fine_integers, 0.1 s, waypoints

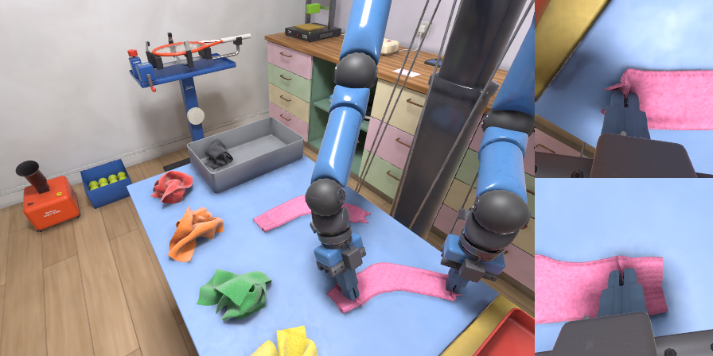R 523 204 19, 0 47 -88, 100 -1 0, 3. L 323 319 14, 0 0 -100, 50 -87 0, 2. Base. Camera 850 402 607, -42 -66 -62, -83 56 -3
52276,20391,1920,-19512,-19397,-4888,263,32251,31935,1423,30352,8087,69,210,0,0,0

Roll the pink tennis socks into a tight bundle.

52195,20393,1689,-19524,-19440,-4792,23,32238,31940,1095,30325,8140,-46,0,50,29,-7
